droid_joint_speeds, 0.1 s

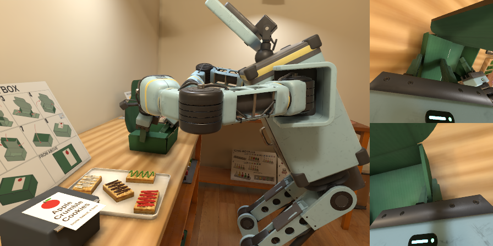R joints 130 25 -116 114 -130 70 -77, 551 -93 23, 60 -2 -80, -2 -100 1, 6. L joints 113 45 -83 103 89 -62 58, 561 127 75, 22 -46 -86, -3 -88 47, 46. Torso joints 361. Base. Camera 287 994 326, 13 -97 -22, -99 -15 5

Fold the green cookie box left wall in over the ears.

[0.00, 0.00, 0.00, 0.00, 0.00, 0.00, 0.00, 0.94, 0.26, -0.43, -0.35, 0.17, -0.85, -0.52, 0.78, 0.56, 0.000, 0.000, 0.000, 0.00]
